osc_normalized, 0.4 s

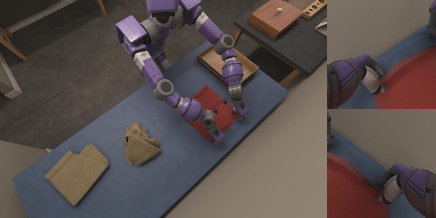R 715 -103 16, 0 0 -100, 100 5 0, 26, tips 15 28 123, 21 69 125, 4 69 125, -13 69 121. L 700 115 16, 0 0 -100, -100 -5 0, 27, tips 15 -27 124, 21 -69 125, 4 -69 125, -12 -69 122. Base. Camera 698 -482 1059, -31 22 -92, 64 77 -3

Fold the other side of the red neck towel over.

[0.000, 0.000, 0.000, 0.000, 0.000, 0.000, 0.40, 0.002, 0.013, 0.001, 0.000, -0.007, 0.000, 0.000, -0.011, 0.000, 0.000, -0.007, 0.000, -0.003, 0.000, 0.001, 0.000, 0.000, 0.000, 0.81, 0.005, -0.106, -0.022, 0.000, 0.035, -0.009, 0.000, 0.025, -0.009, 0.000, 0.044, 0.001, 0.000, 0.000, 0.000]
